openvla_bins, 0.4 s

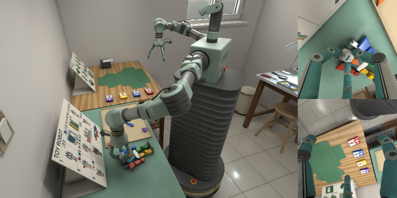R 79 -342 1357, 1 85 53, -55 45 -70, 142, tips 0 -82 147, 71 41 147, -71 41 147. L -141 280 853, 1 84 54, -16 -53 83, 28, tips 0 21 146, 20 -12 146, -19 -11 146. Base. Camera 748, -1 -84 -54

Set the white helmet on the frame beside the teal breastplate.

128 128 128 128 128 128 255 128 128 128 128 128 128 128 128 128 129 137 131 128 136 133 24 128 128 128 128 128 128 128 128 128 128 128 128
